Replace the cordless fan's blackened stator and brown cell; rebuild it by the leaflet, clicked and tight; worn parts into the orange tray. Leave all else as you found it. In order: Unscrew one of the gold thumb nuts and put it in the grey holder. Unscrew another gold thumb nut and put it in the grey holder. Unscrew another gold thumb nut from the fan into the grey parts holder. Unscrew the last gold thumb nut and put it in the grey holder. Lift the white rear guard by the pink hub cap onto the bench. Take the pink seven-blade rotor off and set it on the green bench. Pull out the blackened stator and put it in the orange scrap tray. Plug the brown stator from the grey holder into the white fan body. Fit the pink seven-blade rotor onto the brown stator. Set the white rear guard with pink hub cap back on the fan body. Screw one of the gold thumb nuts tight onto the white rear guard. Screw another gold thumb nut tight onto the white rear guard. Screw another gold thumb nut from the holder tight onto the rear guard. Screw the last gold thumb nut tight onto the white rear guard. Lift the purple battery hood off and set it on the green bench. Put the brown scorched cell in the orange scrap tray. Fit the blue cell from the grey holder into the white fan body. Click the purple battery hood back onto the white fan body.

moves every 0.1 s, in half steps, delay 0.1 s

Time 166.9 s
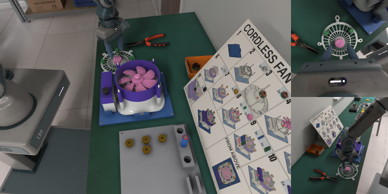C552 R463626408500600500439500421048e409511367

R500524500
R500544500
R500550500
R500542500
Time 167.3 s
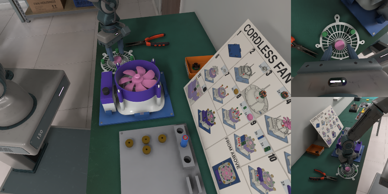C552 R463633408500600500439500421048e412512368

R500526500
hold
hold
R500498500500500500460
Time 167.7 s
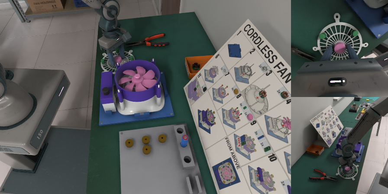C552 R463637408500600500439500421048e415514370

R500500500500500500460
R500500500500500500460
hold
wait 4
R501464498
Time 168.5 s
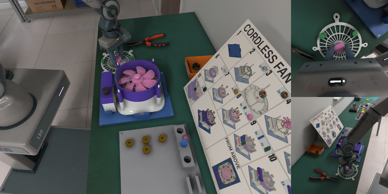C552 R463637408500600500439500421035e415514370

R503424492
R506398483
R512394472
R520396460
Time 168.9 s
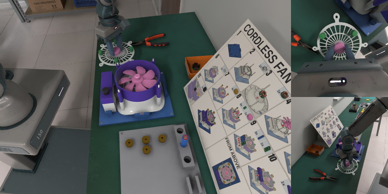C552 R464621406500600500439500421035e408510365

R525406447
R535434430
R546464412
R551486401
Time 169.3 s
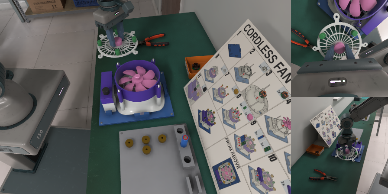C552 R471604393500600500439500421035e401506358

R551496397
R551500397
R552500400
R546504412
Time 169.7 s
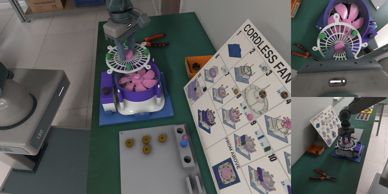C552 R482603372500600500439500421035e404506353

R535508430
R519506458
hold
hold
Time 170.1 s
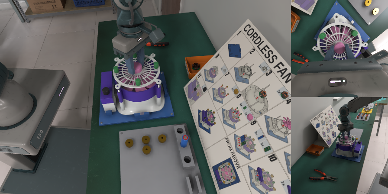C552 R489604359500600500439500421035e409508350

hold
hold
R500508500
R500516500
R502518501
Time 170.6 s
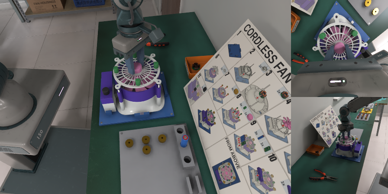C552 R488605360500600500439500421035e409508350

R502516501
R500514500
R500512500
R500506500
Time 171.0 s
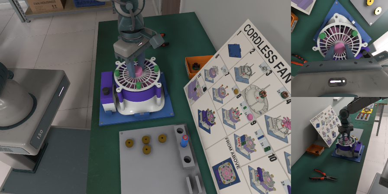C552 R489609360500600500439500421035e411509351

hold
hold
hold
R500500500500500500511
hold
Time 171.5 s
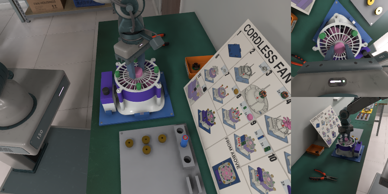C552 R489609360500600500439500421035e411509351

hold
hold
R498494499500496500500
R499470496500482500500
R500448487500462500490
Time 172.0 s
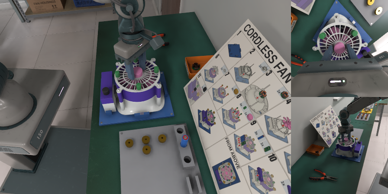C552 R489609360500600500440500420046e411509351

R505454461500434500500
R509478433499408502500
R511496413499396502500
R512506405499394502500
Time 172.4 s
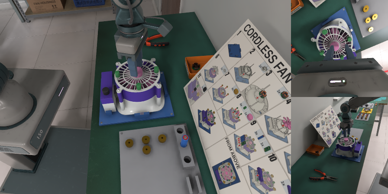C552 R490601352500600500481500402036e408508347

R511516408500396500500
R511530415500396500500
R509546425500394500500
R509560431499394502500
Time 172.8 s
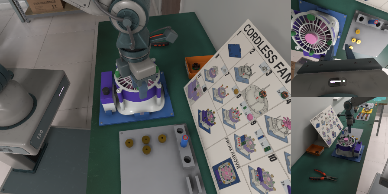C552 R492604333500600500554500416036e412509339

R507572437497394501500
R508576441498396499500
R505568449500408500500
R504554459500426500500
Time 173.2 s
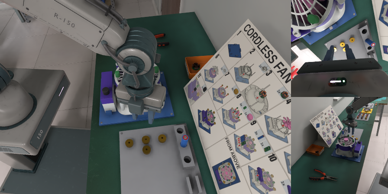C552 R494619319500600500598500478036e420514330

R502530477500456500500
hold
R500500500
hold
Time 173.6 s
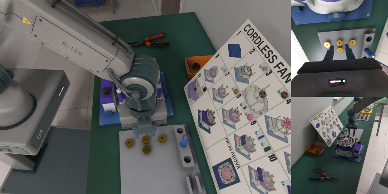C552 R495626314500600500599500513036e423517324

R500504500
R499522502
R499544502
R500550500
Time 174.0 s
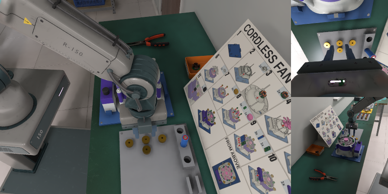C552 R495628314500600500599500513036e424518324

R501542498
R500524500
R500510500
hold
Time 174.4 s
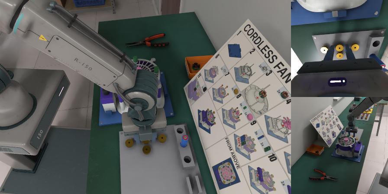C552 R495636314500600500599500513036e428521323

R500500500500500500464
hold
hold
hold
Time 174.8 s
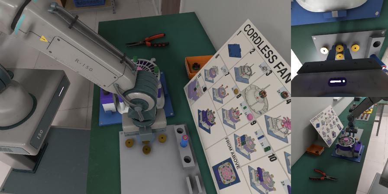C552 R495637314500600500599500513024e428521323

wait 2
R497466501500492500500
R495432507500484500500
R483412524500474500500
R473410539500468500500
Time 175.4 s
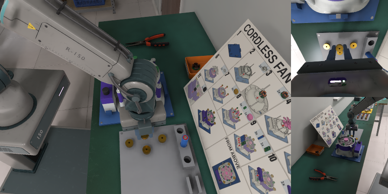C552 R494627315500600500598500521024e424518323

R466410549500466500500
R463414557502466501500
R459424564501466503500
R455436569501464503500
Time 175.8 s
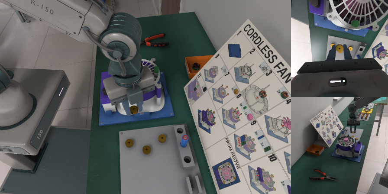C552 R487609326500600500590500544024e410510330

R450460576500464500500
R450488576500466500500
R465518551500474500500
R486534523502482501500
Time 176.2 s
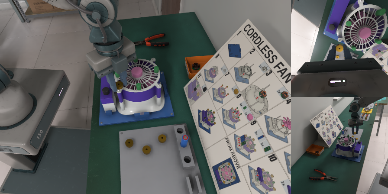C552 R476602341501600499575500566024e398505338

R499536504
R500526500500506500500
R500512500500550500500
R500504500500594500500
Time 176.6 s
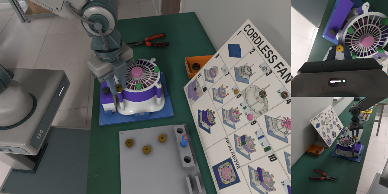C552 R475609342500600500576500565024e399505338

R500504500500618500500
R500504500500622500500
R500504500500624500500
R500504500500624500500
